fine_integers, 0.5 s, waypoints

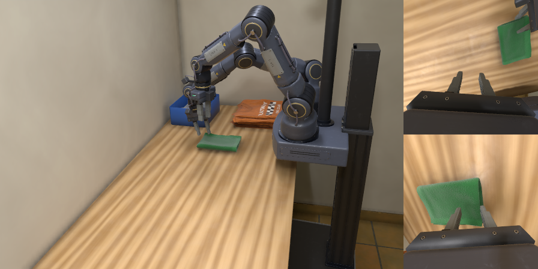R 535 -25 67, -23 -1 -97, 97 1 -23, 44. L 443 201 250, 0 0 -100, -32 -95 0, 39. Base. Camera -51 1522 809, 33 -85 -41, -94 -34 -5
53540,-2485,6725,-20957,-21115,2520,4450,44270,20070,24974,-30955,5147,1,3861,0,0,0

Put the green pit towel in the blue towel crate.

54476,-2156,6060,-20337,-21549,2631,4450,43755,20013,25172,-30924,5377,36,3861,4,-6,1
